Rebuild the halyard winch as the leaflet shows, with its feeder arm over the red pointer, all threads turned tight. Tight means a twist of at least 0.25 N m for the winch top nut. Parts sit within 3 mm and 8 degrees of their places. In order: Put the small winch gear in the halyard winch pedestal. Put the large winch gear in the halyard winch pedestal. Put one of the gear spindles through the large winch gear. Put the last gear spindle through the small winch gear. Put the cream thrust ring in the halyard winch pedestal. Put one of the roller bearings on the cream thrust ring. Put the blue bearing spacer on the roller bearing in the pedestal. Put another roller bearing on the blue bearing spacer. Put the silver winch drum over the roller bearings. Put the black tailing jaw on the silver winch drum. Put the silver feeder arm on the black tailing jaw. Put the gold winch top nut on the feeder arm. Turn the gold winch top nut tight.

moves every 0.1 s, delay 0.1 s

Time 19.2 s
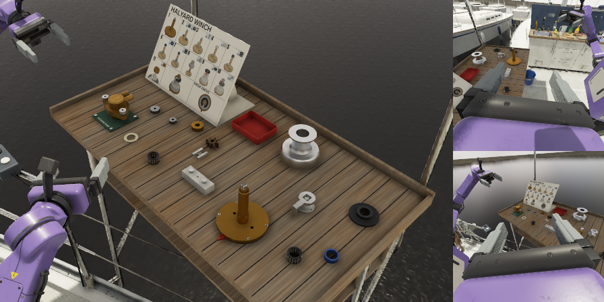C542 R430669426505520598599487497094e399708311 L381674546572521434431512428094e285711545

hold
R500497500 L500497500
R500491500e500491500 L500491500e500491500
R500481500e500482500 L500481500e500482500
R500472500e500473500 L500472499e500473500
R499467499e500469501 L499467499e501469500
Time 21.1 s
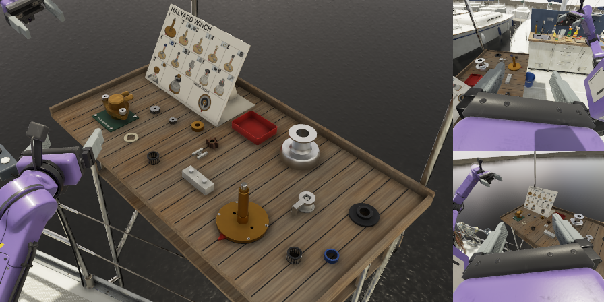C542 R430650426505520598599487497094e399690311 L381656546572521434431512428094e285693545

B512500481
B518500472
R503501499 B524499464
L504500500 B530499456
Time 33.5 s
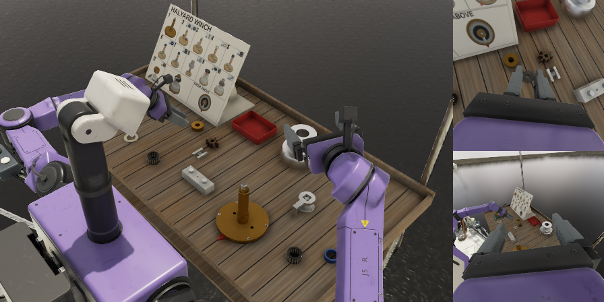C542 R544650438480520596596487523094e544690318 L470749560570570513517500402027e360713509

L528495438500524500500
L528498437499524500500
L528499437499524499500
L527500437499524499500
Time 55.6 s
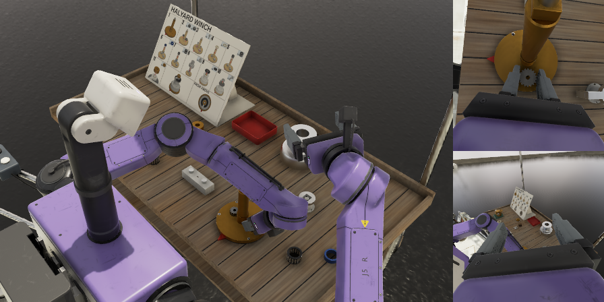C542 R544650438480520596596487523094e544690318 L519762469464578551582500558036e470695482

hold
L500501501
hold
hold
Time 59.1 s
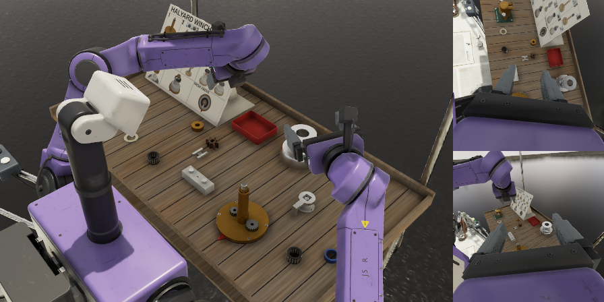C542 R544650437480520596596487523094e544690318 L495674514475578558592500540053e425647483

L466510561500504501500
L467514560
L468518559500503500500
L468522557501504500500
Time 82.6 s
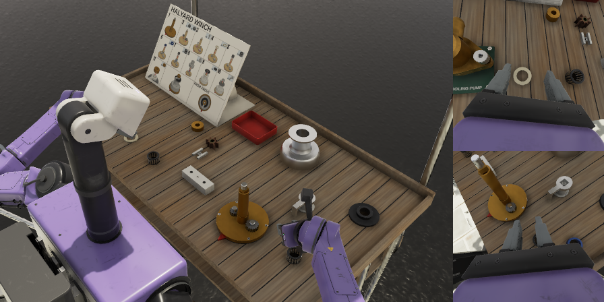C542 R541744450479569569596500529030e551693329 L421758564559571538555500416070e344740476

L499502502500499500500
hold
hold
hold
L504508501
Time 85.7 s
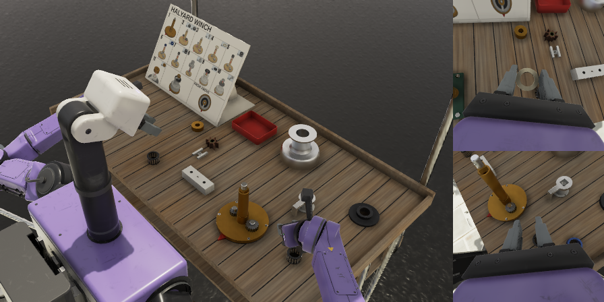C542 R541744450479569569596500529030e551693329 L453744549564572528540501408046e349731493

L553471459499511499500
L552473457500511499500
L551475454500511500500
L550478451500511500500
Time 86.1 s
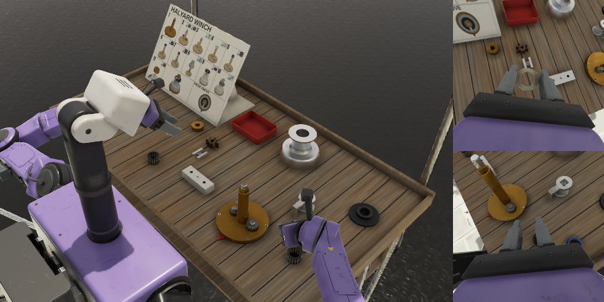C542 R541744450479569569596500529030e551693329 L469735537567572521530500405046e356719504

L549480449500511499500
L547483446500511499500
L546485444500511499500
L544488442499511499500
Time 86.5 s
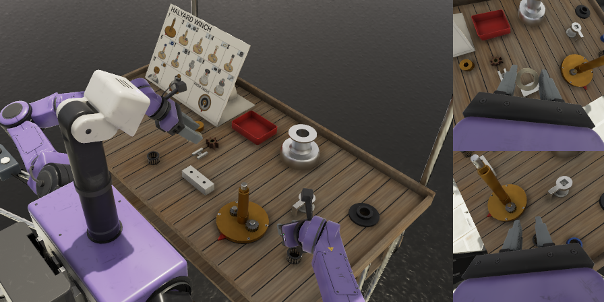C542 R541744450479569569596500529030e551693329 L485729520568572513518501402046e367703513

L543490440499511499500
L541492439499511499500
L540493438500511499500
L540493438500511499500
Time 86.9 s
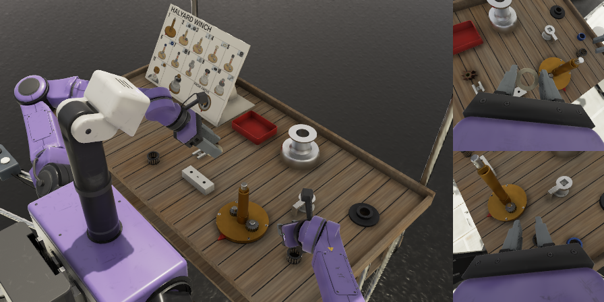C542 R541744450479569569596500529030e551693329 L500726500570572504506500400046e382686516

L540493439499511499500e556468500
L538494442499510499500
L531499453499509499500
L522504466
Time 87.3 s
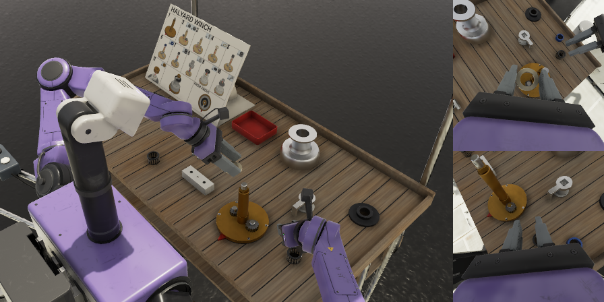C542 R541744450479569569596500529030e551693329 L513724480569572496494500400046e400676516

L512505482500504499500
hold
hold
L500500500
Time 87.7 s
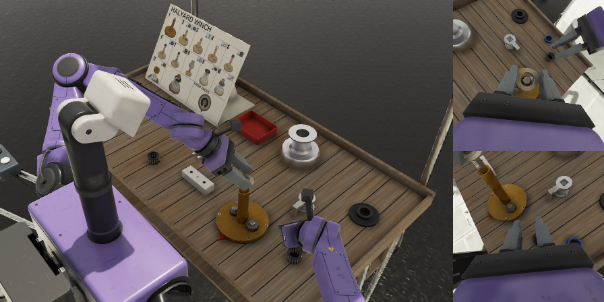C542 R541744450479569569596500529030e551693329 L517725474570571493489500401046e405675515

hold
hold
L500504500
L500508500
L500513500
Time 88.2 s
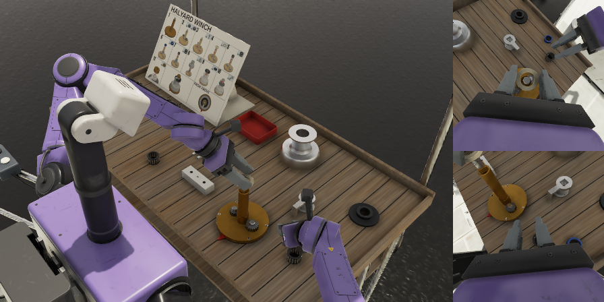C542 R541744450479569569596500529030e551693329 L517726474570571493489500401046e405675516

L500516500
L500517500
L499517499
L499519499
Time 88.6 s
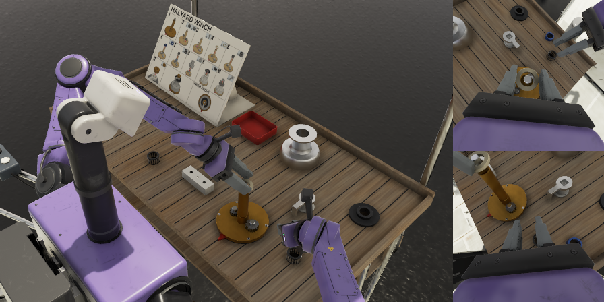C542 R541744450479569569596500529030e551693329 L517731474570571493489500401046e406676516

L500522500
L500528501
L500533501
L500538500
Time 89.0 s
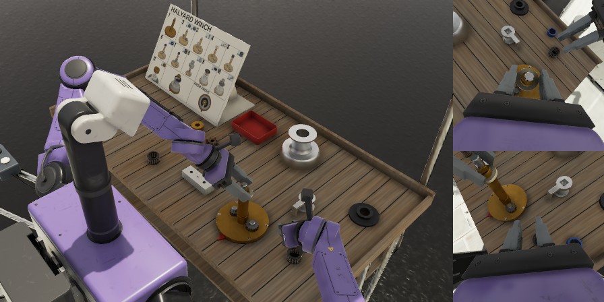C542 R541744450479569569596500529030e551693329 L517739474570571493489500401046e408679518

L500539500500500500490
L500535500500500500490
L499529500500500500490
L499520500
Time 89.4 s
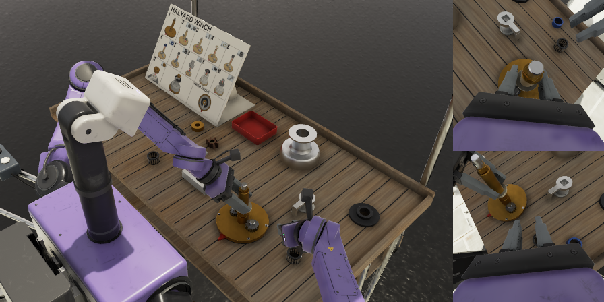C542 R541744450479569569596500529030e551693329 L517753474570571493489500401043e412684520

L500513500
L500507500
hold
hold
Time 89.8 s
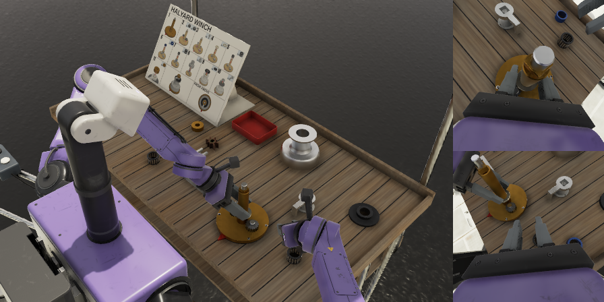C542 R541744450479569569596500529030e551693329 L517755474570571493489501401043e413686520

hold
L500505500500500501520
hold
hold
hold
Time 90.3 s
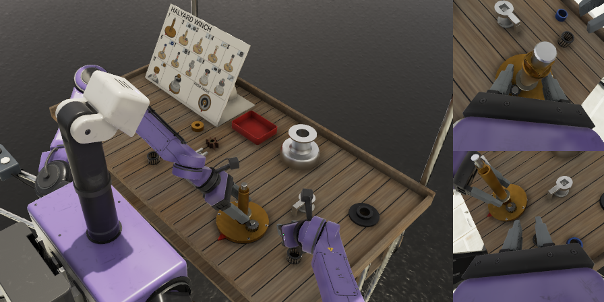C542 R541744450479569569596500529030e551693329 L517757474570571493489500401063e413686520

hold
hold
hold
hold
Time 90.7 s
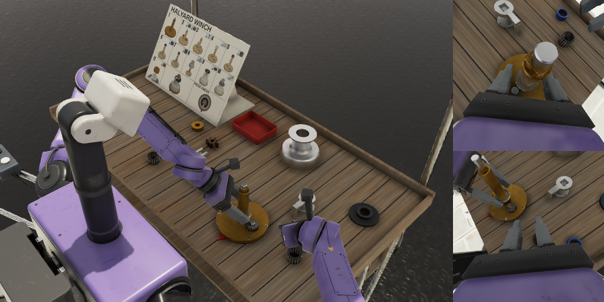C542 R541744450479569569596500529030e551693329 L517756474570571493489500401063e413686520

R505504495500502500533 L493492501
R510509489499503500500 L485485502
R516515482498505499500 L473477508
R518519480497506499500 L466477515
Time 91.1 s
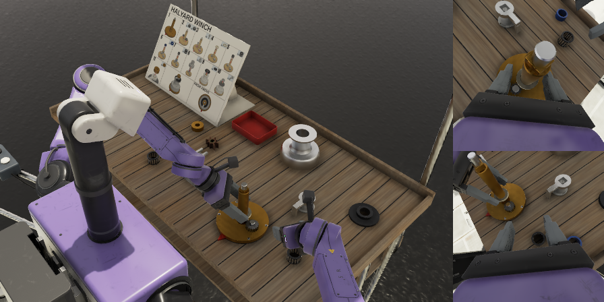C542 R543746448480569569596500527063e551695327 L515753474570571493489500401063e407684520

R515521485497505499500 L463485527
R509520493 L465495539
R504515499 L471504549499500501500
R501508501499501500500 L481506554
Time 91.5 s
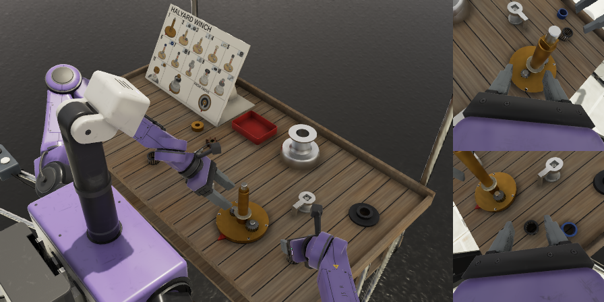C542 R548753444484571568597500523063e550698324 L501749486570571493489500401063e387689519

L500502553
L520495549
L536489541
L543486533
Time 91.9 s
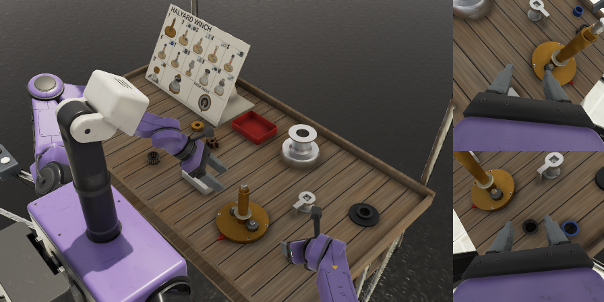C542 R548754444485572568598500522063e550697324 L503749501570571492489500401063e386690519

L539487524
L530489516
L518493509
hold
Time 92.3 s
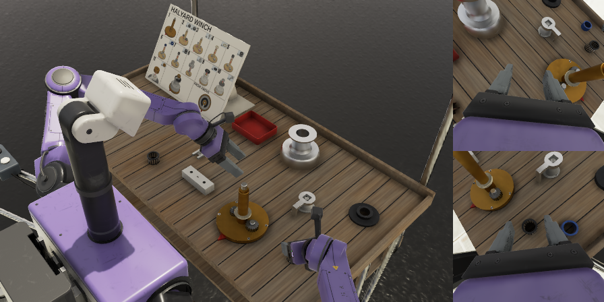C542 R548754444485572568598500522063e550697324 L515745509569572492489500401063e396687520

R500500500
hold
hold
R499507503
R498514506
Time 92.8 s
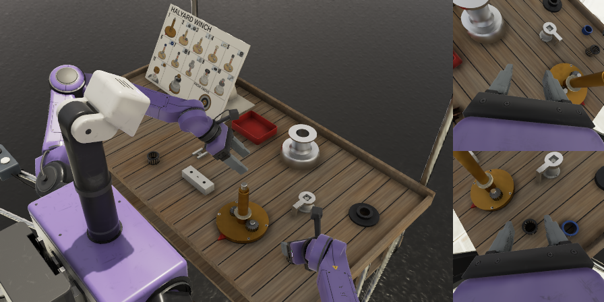C542 R548754444485572568598500522063e550697325 L516744510570571492489500401063e397686520

R497521508
R498523508
R498522506
R498519504
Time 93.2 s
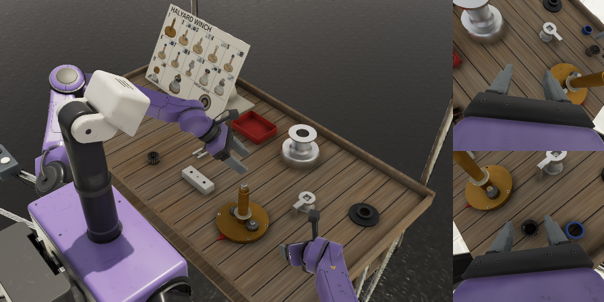C542 R547761446485572568598500522063e552697329 L516744510570571492489500401063e397686520

R499512502
hold
hold
R500500500500500500460
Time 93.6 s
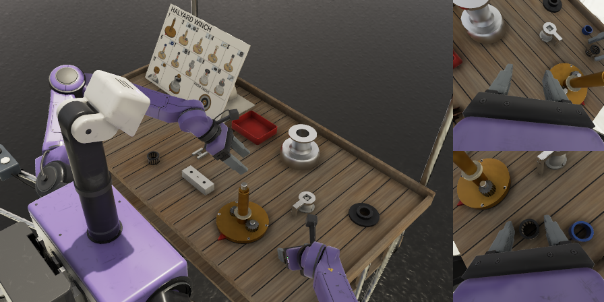C542 R547765447485572568598500522063e553697331 L516744510570571492489500401063e397686520

R500500500500500500460
R500500500500500500460
R500500500500500500462
hold
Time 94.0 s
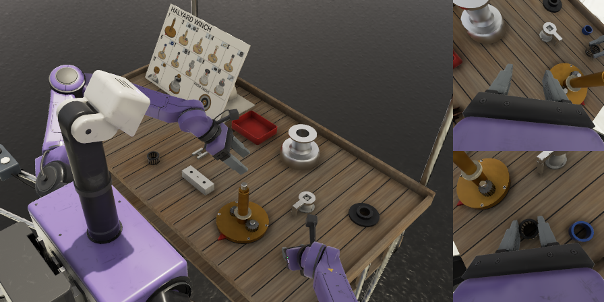C542 R547765447485572568598500522038e553697331 L516744510570571492489500401063e397686520

hold
R499488501
R496474502
R487457507
R477448512
R468442517
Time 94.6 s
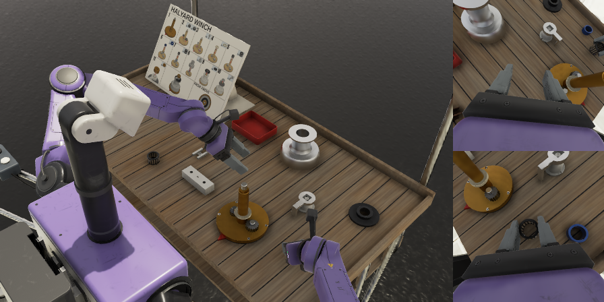C542 R545756448485572568598500522038e552693330 L517744510570571492489500401063e397686520

R465441519
R464440520
R464442522
R464448530
